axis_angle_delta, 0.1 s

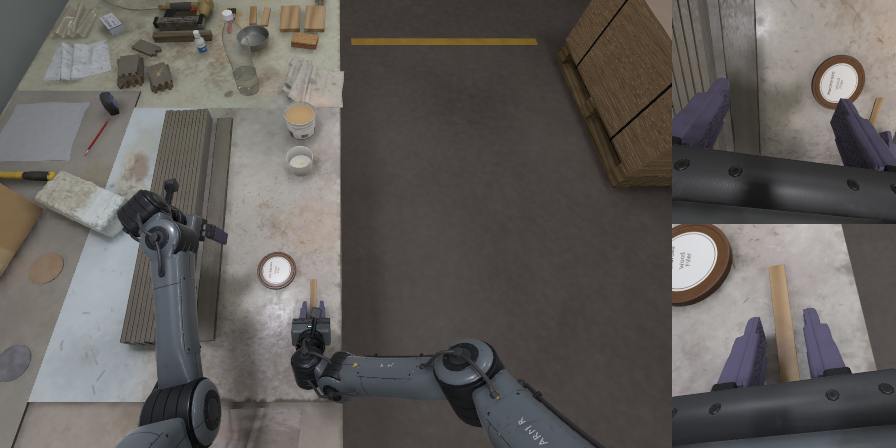R 415 63 28, 76 2 -65, 2 -100 0, 36. L 548 327 207, 19 -13 -97, -8 -99 12, 94. Base. Head 0 64. Camera 222 0 949, 44 0 -90, 0 -100 0

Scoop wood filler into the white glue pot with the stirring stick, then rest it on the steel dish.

right position: 0.1 0.3 -0.4; rotation: 0.14 0.45 0.88 0.2
left position: 0.0 0.0 0.0
head: 0.1 0.0
